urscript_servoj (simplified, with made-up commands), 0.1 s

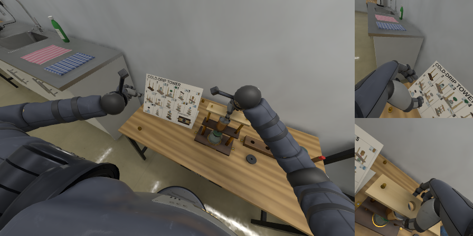R joints 49 20 -50 109 19 -105 58, 551 -79 1003, 0 -2 -100, 99 -12 0, 38, tips 16 10 124, 17 81 126, 6 45 63, -10 43 56, -22 41 51. L joints 3 82 -20 139 13 -80 153, 478 380 1051, 74 -20 -65, -26 -97 0, 42, tips 15 -18 124, 24 -75 125, 6 -75 125, -10 -40 66, -22 -39 60. Torso joints 749. Base. Camera 119 26 1451, 56 21 -80, 35 -94 0
right: servoj([0.8573, 0.3404, -0.8652, 1.8953, 0.3381, -1.8284, 1.0038])
right: rq_move(155)
right: set_thumb([0.016, 0.010, 0.124])
right: set_index([0.017, 0.081, 0.126])
right: set_middle([0.006, 0.045, 0.063])
right: set_ring([-0.010, 0.043, 0.056])
right: set_little([-0.022, 0.041, 0.051])
left: servoj([0.0603, 1.4337, -0.3548, 2.4297, 0.2254, -1.3929, 2.6662])
left: rq_move(143)
left: set_thumb([0.015, -0.018, 0.124])
left: set_index([0.024, -0.075, 0.125])
left: set_middle([0.006, -0.075, 0.125])
left: set_ring([-0.010, -0.040, 0.066])
left: set_little([-0.022, -0.039, 0.060])
set_torso([0.749])
set_base([0.000, 0.000, 0.0000])

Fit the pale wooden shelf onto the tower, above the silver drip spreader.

right: servoj([0.8845, 0.3307, -0.8442, 1.9054, 0.3575, -1.8637, 0.9962])
right: rq_move(132)
right: set_thumb([0.016, 0.006, 0.124])
right: set_index([0.016, 0.088, 0.126])
right: set_middle([0.006, 0.043, 0.069])
right: set_ring([-0.010, 0.042, 0.059])
right: set_little([-0.022, 0.041, 0.054])
left: servoj([0.0591, 1.4359, -0.3545, 2.4299, 0.2256, -1.3917, 2.6682])
left: rq_move(145)
left: set_index([0.024, -0.076, 0.125])
set_base([0.000, 0.000, 0.0001])
